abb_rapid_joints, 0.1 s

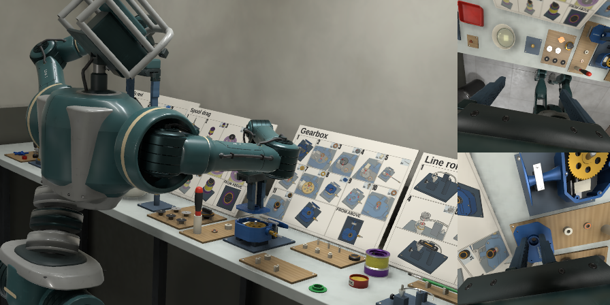R joints 82 9 -83 70 -99 92 -31, 526 -10 868, 1 0 -100, -100 -2 -1, 23. L joints 144 62 -106 113 -54 109 -126, 331 276 1131, 0 0 -100, 0 -100 0, 110. Torso joints 329. Base. Camera -811 -1435 1416, 64 74 -20, 76 -64 5
T_ROB_R: MoveAbsJ [82.4,9.5,-83.1,70.1,-99.5,92.2,-31.2], vmax, fine, tool0;
T_ROB_R: g_MoveTo 22.5;
T_ROB_L: MoveAbsJ [143.6,61.7,-106.5,113.2,-54.3,108.6,-126.2], vmax, fine, tool0;
T_ROB_L: g_MoveTo 110.0;
Set_torso [328.9];
Set_base [0.0,0.0,0.0];

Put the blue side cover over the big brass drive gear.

T_ROB_R: MoveAbsJ [83.2,16.9,-81.9,81.7,-97.7,94.8,-27.1], vmax, fine, tool0;
T_ROB_R: g_MoveTo 14.7;
